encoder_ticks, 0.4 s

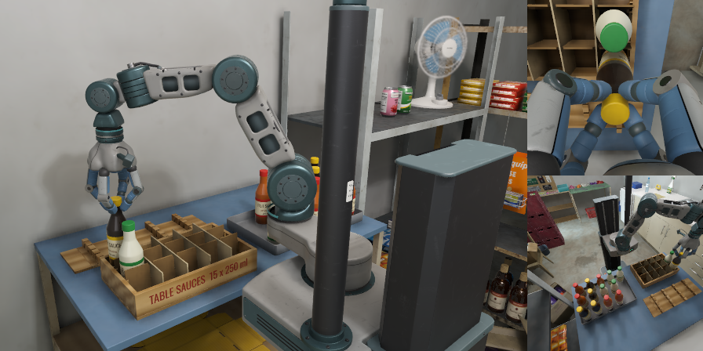R joints 3 -53 21 84 0 74 4, 495 309 211, 1 1 -100, 69 72 2, 19, tips 0 -19 154, 18 0 155, 0 19 155, -19 0 155. Torso joints 589. Base. Camera -470 641 613, 73 -60 -32, -63 -78 1
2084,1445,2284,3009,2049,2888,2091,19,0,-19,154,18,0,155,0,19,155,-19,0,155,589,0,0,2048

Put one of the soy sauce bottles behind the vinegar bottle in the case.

2099,1427,2309,3065,2048,2806,2095,4,0,-8,148,-2,-1,143,0,-2,143,1,-1,142,589,0,0,2048
